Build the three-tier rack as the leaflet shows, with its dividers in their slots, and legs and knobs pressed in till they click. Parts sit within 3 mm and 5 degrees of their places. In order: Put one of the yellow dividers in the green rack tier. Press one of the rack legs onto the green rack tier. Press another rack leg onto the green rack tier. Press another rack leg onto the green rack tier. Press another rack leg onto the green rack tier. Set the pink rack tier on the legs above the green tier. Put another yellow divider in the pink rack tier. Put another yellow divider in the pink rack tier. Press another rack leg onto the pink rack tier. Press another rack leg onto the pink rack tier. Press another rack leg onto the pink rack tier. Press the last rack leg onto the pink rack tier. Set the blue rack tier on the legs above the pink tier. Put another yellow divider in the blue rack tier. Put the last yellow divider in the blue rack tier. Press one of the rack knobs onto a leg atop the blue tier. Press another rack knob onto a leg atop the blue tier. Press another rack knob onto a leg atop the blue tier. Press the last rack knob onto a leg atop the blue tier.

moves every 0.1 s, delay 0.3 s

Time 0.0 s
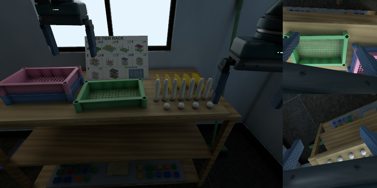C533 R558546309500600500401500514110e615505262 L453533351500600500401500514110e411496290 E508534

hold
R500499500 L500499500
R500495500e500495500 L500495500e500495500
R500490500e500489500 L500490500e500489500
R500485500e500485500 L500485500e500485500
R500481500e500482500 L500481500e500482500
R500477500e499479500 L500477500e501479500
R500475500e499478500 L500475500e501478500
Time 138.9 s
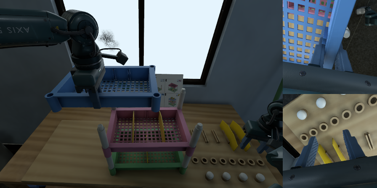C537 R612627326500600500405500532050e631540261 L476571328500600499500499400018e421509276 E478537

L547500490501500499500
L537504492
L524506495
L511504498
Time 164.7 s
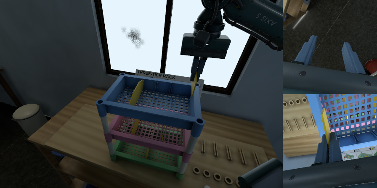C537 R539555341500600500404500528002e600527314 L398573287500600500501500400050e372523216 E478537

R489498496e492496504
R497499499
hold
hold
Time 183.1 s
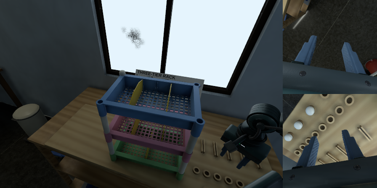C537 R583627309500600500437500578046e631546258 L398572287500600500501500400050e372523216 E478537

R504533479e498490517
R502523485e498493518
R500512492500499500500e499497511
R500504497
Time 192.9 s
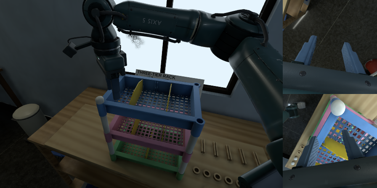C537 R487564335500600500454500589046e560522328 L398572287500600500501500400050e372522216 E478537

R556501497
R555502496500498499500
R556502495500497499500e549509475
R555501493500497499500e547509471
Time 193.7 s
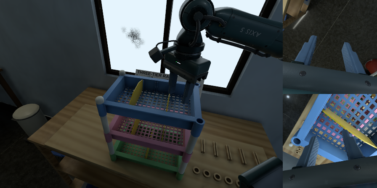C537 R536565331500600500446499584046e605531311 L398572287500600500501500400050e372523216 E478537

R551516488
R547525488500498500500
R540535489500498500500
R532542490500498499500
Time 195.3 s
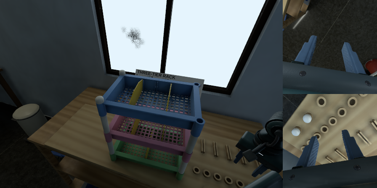C537 R595629303500600500437500578046e630547243 L398572287500600500501500400050e372522216 E478537

R512530479500499500500e498502493
R508520486e499502495
R504510494
R501503498
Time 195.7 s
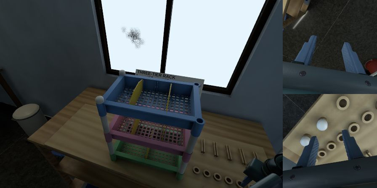C537 R601645292500600500436500577046e629546238 L398572287500600500501500400050e372522216 E478537

hold
hold
R500507499
R499514498
R499516499
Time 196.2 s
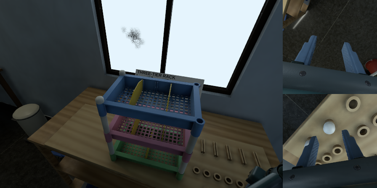C537 R602648290500600500436500577046e629547238 L398572287500600500501500400050e372522216 E478537

R499516499
R500515499e502502514
R500513500e503497518
R500508500e502497514
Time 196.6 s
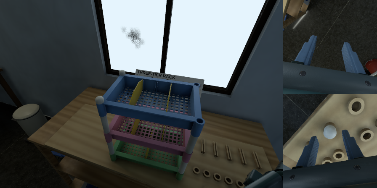C537 R602655289500600500436500577046e630549242 L398572287500600500501500400050e372522216 E478537

hold
hold
R499499500500500500460
R500500500500500500460
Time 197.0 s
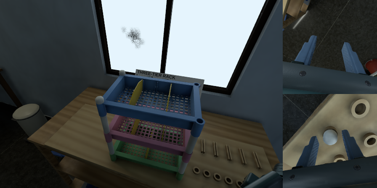C537 R602658289500600500436500577046e630548247 L398572287500600500501500400050e372522216 E478537

R500500500500500500460
R500500500500500500465
hold
R500500500
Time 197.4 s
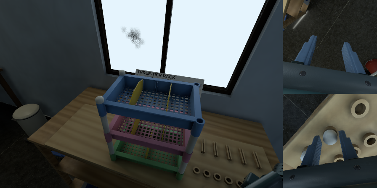C537 R602658289500600500436500577027e630548247 L398572287500600500501500400050e372522216 E478537

R500499500
R500496500
R500491499e500492500
R500484499e500488495
R499478501e500487489
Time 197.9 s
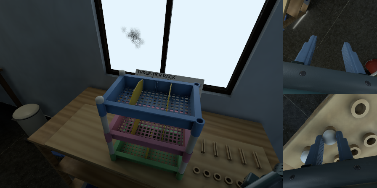C537 R602658289500600500436500577025e630548247 L398572287500600500501500400050e372522216 E478537

R496473506e499491488
R492467512500501500500e499492491 Le500499500
R487463520500502500500e500495499 Le500501499
R483460526500503500500e501499506 Le500501499
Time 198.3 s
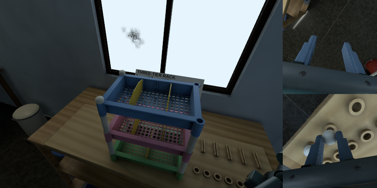C537 R602650290500600500436500577025e630543243 L398572287500600500501500400050e372522216 E478537

R482457530500503500500e502503512
R481456531500503500500e502505517 Le500500501
R481457530500503500500e502506524
R481458530499503500500e503505527
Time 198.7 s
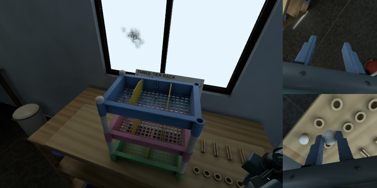C537 R596633299500600500438500579025e630542244 L398572287500600500501500400050e372522216 E478537

R481458530500503500500e501505531
R481457531500503500500e499503537
R482457530500503500500e497502538
R481458530500503500500
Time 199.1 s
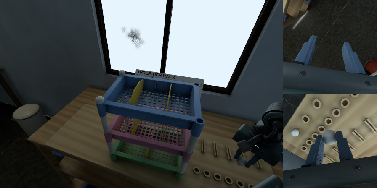C537 R587614313500600500442500582025e631544256 L398572287500600500501500400050e372522216 E478537

R481457531500503500500
R481458530500504500500
R481457531500504500500
R481458531500503500500
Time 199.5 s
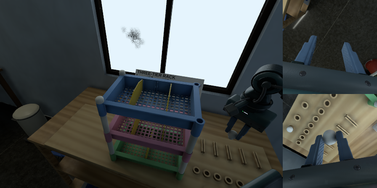C537 R579594326500600500446500584025e629544273 L398572287500600500501500400050e372523216 E478537

R481458531500503500500
R480461532501503500500
R478468535501503500500e474484537
R477476536500504500500e472484535
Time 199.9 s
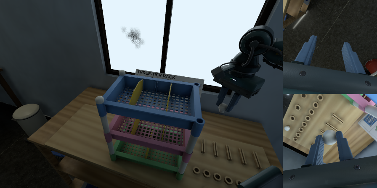C537 R571575339500600499450500587025e621540292 L398572287500600500501500400050e372522216 E478537

R481485530
R487494521501502500500
R494498511
hold
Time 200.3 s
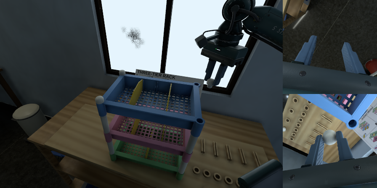C537 R561562355499600499455500589025e609535307 L398572287500600500501500400050e372522216 E478537

hold
R499504503
R497507506
R496510507499500500500
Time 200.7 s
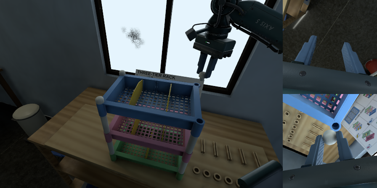C537 R559561359500600500456499590025e607534309 L398573287500600500501500400050e372523216 E478537

R496512507
R498512504
R499512501
R500512500
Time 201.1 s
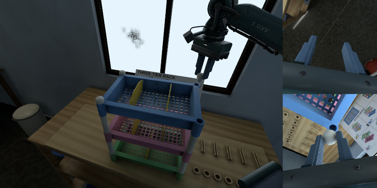C537 R557565361500600499456500590025e606535311 L398573287500600500501500400050e372523216 E478537

R500514500
R500514500
R500513500
R500516500
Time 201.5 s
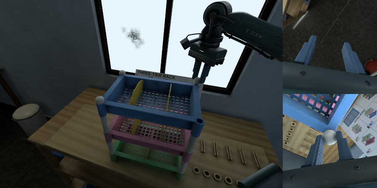C537 R557570362500600500456500590025e607537310 L398572287500600500501500400050e372523216 E478537

R500519500
R501520500
hold
hold
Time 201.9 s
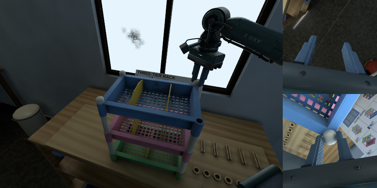C536 R557572363499600502457498590025e607537311 L398573287500600501501501400050e372523217 E478537

hold
R501511500
R501503500498500499510
R501501500
hold
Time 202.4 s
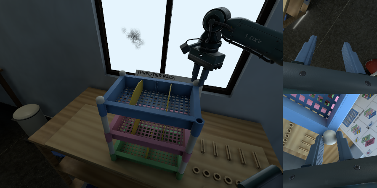C536 R557572363499600501456498590025e607537311 L398573287500600500501500400050e372523216 E478537

R500497499
hold
R500497500
R500493500
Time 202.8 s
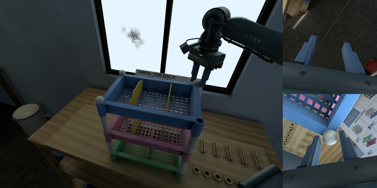C537 R557572362500600500456500590035e607537310 L398572287500600500501500400050e372523216 E478537

R500488500
R500484499500500500511
R503486494500499500500
R507490487
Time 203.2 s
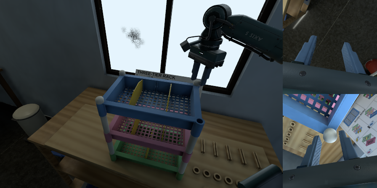C537 R557569362500600500457500590035e606536310 L398572287500600500501500400050e372523216 E478537

R514495476500498500500
R520502466500497500500
R524511460500497500500
R524520460499497500500
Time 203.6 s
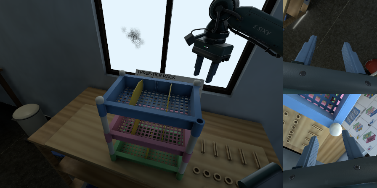C537 R560564356500600500455500589046e610536307 L398573287500600500501500400050e372523216 E478537

R522530462499497500500
R520536466499497500500
R520538468499497500500
R521539469500497500500e516510455 Le500500500
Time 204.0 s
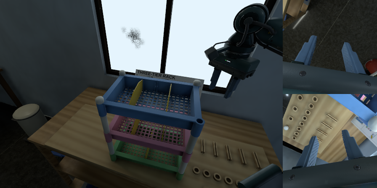C537 R571575337500600500450500587046e622541290 L398572287500600500501500400050e372523216 E478537

R521539469500497500500e512510454
R521539470e509507454
R521538470500498500500e506503453
R521537470500497500500e503500454
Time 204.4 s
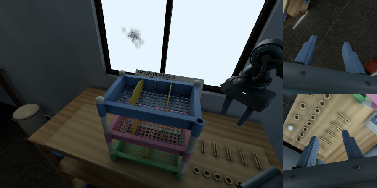C537 R579590325500600500447500585046e629545270 L398572287500600500501500400050e372523216 E478537

R521538470500497500500e500500455
R521538470500497500500
R522538470500497500500
R522538470500498500500e495495466
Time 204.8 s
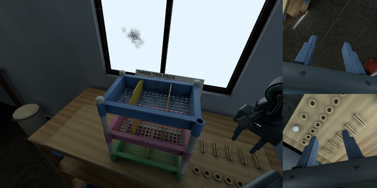C537 R590609310500600500443500582046e631545250 L398572287500600500501500400050e372523216 E478537

R523538472500498500500e494497471
R525538473500498500500e494497474
R527538475500497500500
R528537477500497500500e498488494
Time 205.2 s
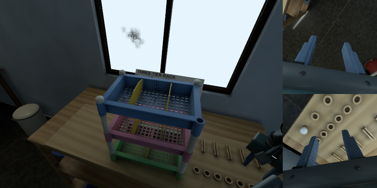C537 R599623298500600500440500580046e628543234 L398572287500600500501500400050e372522216 E478537

R530536480500498500500
R529532484500498500500
R524524488
R516516492500499500500
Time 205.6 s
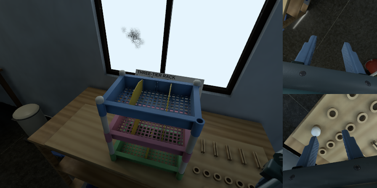C537 R611640288500600500437500578046e627540230 L398572287500600500501500400050e372522216 E478537

R508508496
hold
R500500500
hold
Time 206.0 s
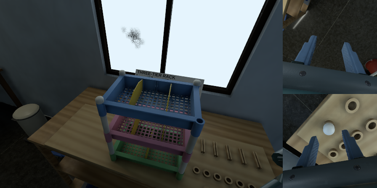C537 R619648284499600500435499576046e627541231 L398572287500600500501500400050e372522216 E478537

R500501500
R500507500e501506502
R500513500e502509504
R500516500e502510506 Le500501500
R500516500e502510507 Le500501500
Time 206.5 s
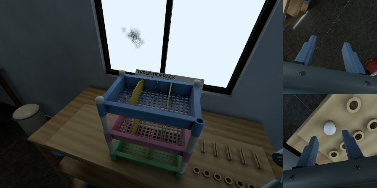C537 R619650283500600500436500576046e628542231 L398573287500600500501500400050e372523216 E478537

R500514500e501510506
R500512500
R500507500
hold
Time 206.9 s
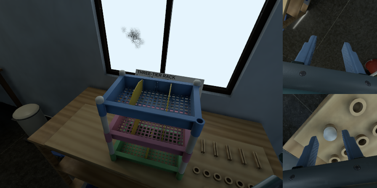C537 R619656283500600500436500577046e628546234 L398572287500600500501500400050e372523216 E478537

hold
R500500500500500500460
R500500500500500500460
R500500500500500500460
R499500500500500500466
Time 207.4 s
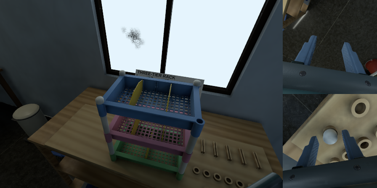C537 R619658283500600500435500576046e628547235 L398573287500600500501500400050e372523216 E478537

hold
R500500500
R500499500
R500496500
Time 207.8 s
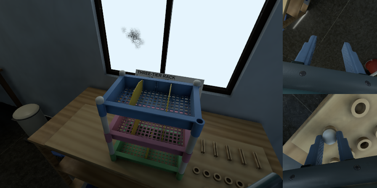C537 R618658283500600500435500576025e628547235 L398573287500600500501500400050e372523216 E478537

R500491499
R500484499
R499478501
R496474505e498489492 Le500501500
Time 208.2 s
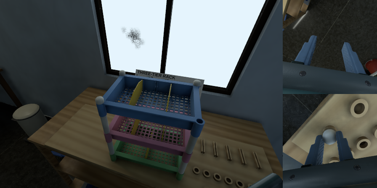C537 R618656283500600500436500576025e628546234 L398573287500600500501500400050e372523216 E478537

R492471511500501500500e498492494 Le500501500
R485467519500502500500e500492502
R480465526499503500500e502497509
R478463529499503500500e503500513
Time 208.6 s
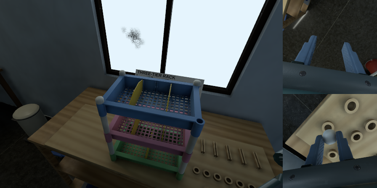C537 R617645286500600500436500577025e627540230 L398572287500600500501500400050e372523216 E478537

R477462529500503500500e504500512
R476461527500503500500e504501517
R475462526500503500500e505501519
R474462524500502500500e504504521
